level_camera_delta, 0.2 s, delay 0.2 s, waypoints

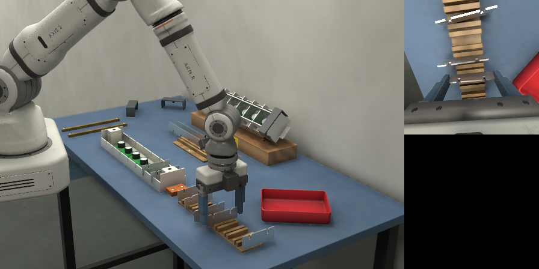R 48 636 1150, 1 100 0, 86 -1 52, 86. Base. Camera 670, 0 36 93, 100 0 0

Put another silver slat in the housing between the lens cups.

R500480500500500501490 B501500500
